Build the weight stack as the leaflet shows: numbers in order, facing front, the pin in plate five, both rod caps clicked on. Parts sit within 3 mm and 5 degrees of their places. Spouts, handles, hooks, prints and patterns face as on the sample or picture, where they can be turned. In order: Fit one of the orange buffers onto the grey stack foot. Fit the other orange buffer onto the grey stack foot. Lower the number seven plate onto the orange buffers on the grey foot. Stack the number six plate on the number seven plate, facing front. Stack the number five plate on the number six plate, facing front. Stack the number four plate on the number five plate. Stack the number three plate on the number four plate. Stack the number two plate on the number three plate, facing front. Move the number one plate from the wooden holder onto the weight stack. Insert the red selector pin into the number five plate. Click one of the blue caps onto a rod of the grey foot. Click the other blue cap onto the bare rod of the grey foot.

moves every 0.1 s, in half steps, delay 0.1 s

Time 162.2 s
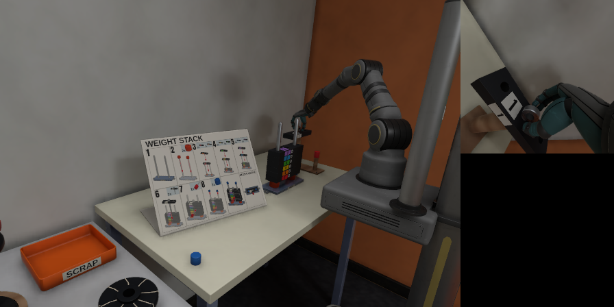C517 R591577628511596526427491568032t513517605i518562606m504563606e622504530

Rt500506500i500493500m500494500
Rt500505500i500493500m500494500
Rt500505500i500494500m500494500
Rt500504500i500493500m500494500
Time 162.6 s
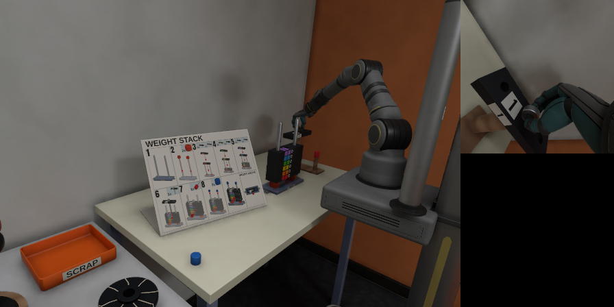C517 R591577628511596526427491568018t513524605i518554606m504556606e622504530

Rt500505500i500493500m500494500
Rt500505500i500493500m500494500
Rt500505500i500493500m500494500
Rt500506499m500499499
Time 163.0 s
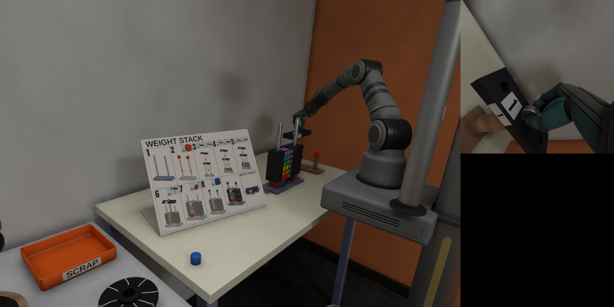C517 R591577628511596526427490568006t513529605i518547606m504550606e622504530

Rt499506500i500498499
Rt500509497i499490497m500495498
Rt502523490i498481492m500490496
R503504499500498500500t504535479i497472485m500486493
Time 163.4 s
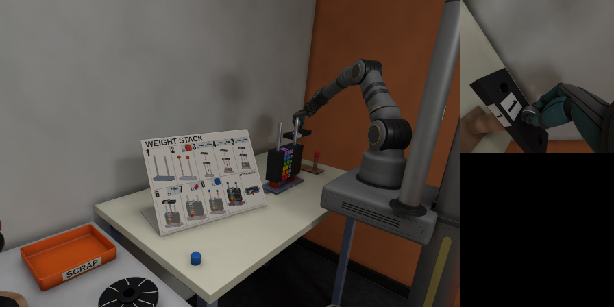C517 R591577628511596526427491568003t513531605i518546607m504548606e622504530

Rt505536477i497471483m501485492
R503500499
R503494499i497474485
R503484499
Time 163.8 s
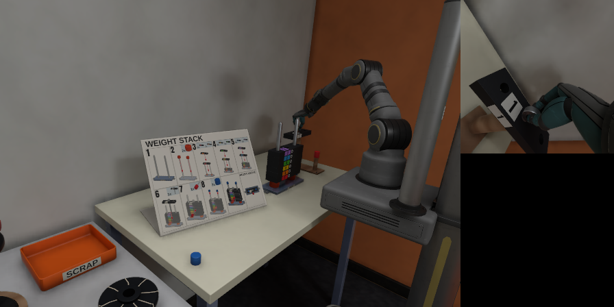C517 R591578628511596525427491567000t513532604i517542605m500547605e622504530

R503470499
R503452499
R501428498
R498404495
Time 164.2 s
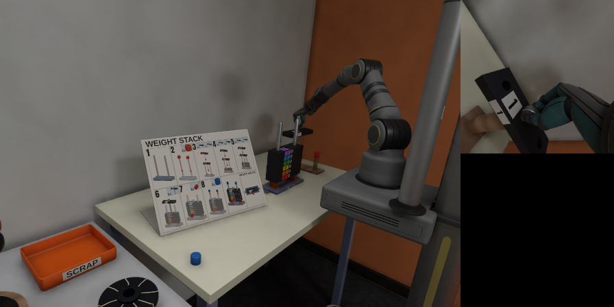C517 R591574629511596525427491567000t515531604i518543606m501545604e622503529

R498398495
R500400496
R502406496
R500408496
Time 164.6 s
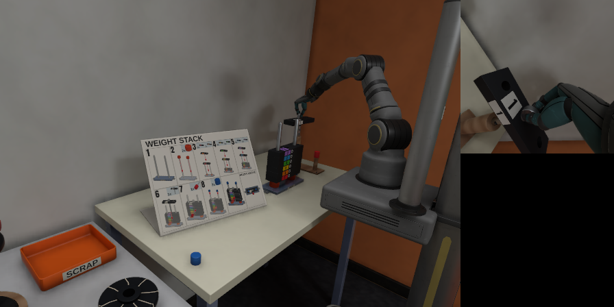C517 R591558628511596525427491567000t516531604i518543606m501545605e621499525

R500408496
R500412496
R502420496
R501434494
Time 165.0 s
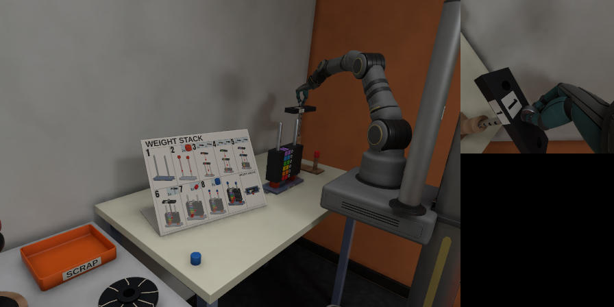C517 R591543628511596526427491567000t516531604i518543606m501545605e620498523

R501458494
R500476496
hold
hold
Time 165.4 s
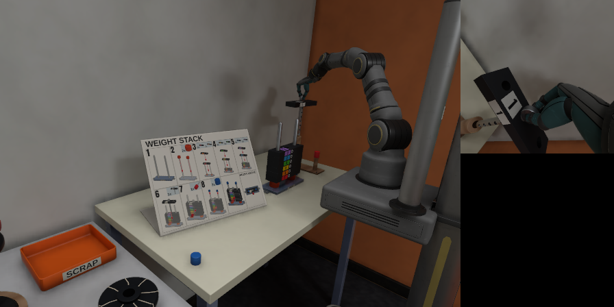C517 R591538628511596526427491567000t516531604i518543606m501545605e620498523

hold
R499480493
R498468487
R491452475
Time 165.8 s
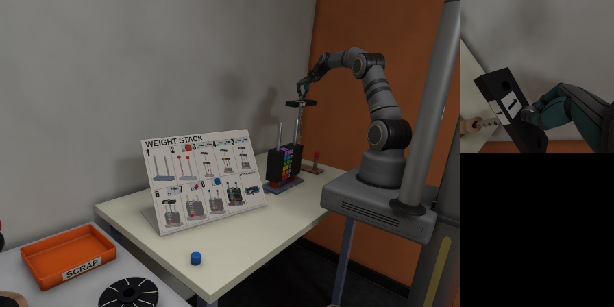C517 R591537628511596526427491567000t516531604i518543606m501545605e620498523

R482444457
R469440434
R459440415
R451446399
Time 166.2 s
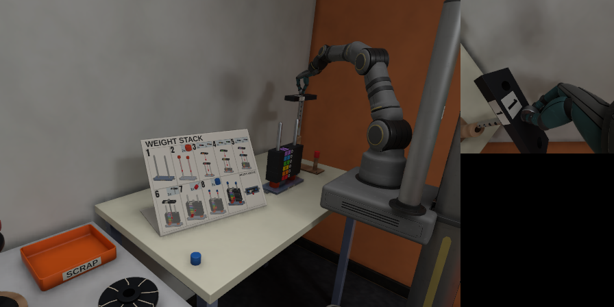C517 R587529621511596526427490567000t516531604i518543606m501545605e619494518

R447454390
R448466384500498500500
R449474382500496500500
R452482382498494499500
